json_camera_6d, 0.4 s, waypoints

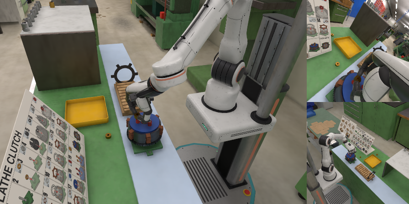R -59 58 828, -4 80 60, -58 -51 64, 9, tips 25 45 154, 25 86 157, 9 64 89, -15 61 79, -31 59 72. Base. Camera 1498, 4 -81 -59
{"arm": {"position": [-0.059, 0.058, 0.828], "rotation": [-0.815, 0.324, -0.481, -0.578, -0.511, 0.636], "gripper": 0.009, "thumb": [0.025, 0.045, 0.154], "index": [0.025, 0.086, 0.157], "middle": [0.009, 0.064, 0.089], "ring": [-0.015, 0.061, 0.079], "little": [-0.031, 0.059, 0.072]}, "base": [0.000, 0.000, 0.000]}

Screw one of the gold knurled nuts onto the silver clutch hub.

{"arm": {"position": [-0.060, 0.060, 0.831], "rotation": [-0.815, 0.325, -0.480, -0.578, -0.510, 0.636], "gripper": 0.000, "thumb": [0.025, 0.049, 0.153], "index": [0.026, 0.082, 0.155], "middle": [0.009, 0.064, 0.089], "ring": [-0.015, 0.061, 0.079], "little": [-0.030, 0.059, 0.072]}, "base": [0.000, 0.000, 0.000]}
